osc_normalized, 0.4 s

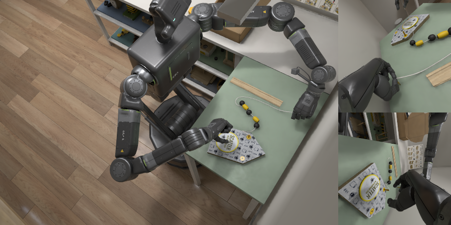R 416 -96 121, 55 27 -79, -45 89 0, 22, tips 15 21 124, 15 73 125, 6 43 74, -10 40 66, -21 39 60. L 578 194 47, 0 0 -100, -12 99 0, 0, tips 18 -39 107, 20 -51 108, 7 -44 66, -9 -40 59, -21 -40 54. Base. Camera 674 -471 1283, -40 23 -89, 73 66 -16

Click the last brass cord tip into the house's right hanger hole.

[0.000, 0.000, 0.000, 0.000, 0.000, 0.000, 0.54, 0.000, 0.000, 0.000, 0.000, 0.000, 0.000, 0.000, 0.000, 0.000, 0.000, 0.000, 0.000, 0.000, 0.000, 0.000, -0.055, -0.315, 0.353, -0.002, -0.003, -0.142, 1.00, 0.000, 0.000, 0.000, 0.000, 0.000, 0.000, 0.000, -0.007, -0.017, -0.003, -0.003, -0.006, -0.004, -0.011, -0.014, 0.000, 0.000, 0.000]
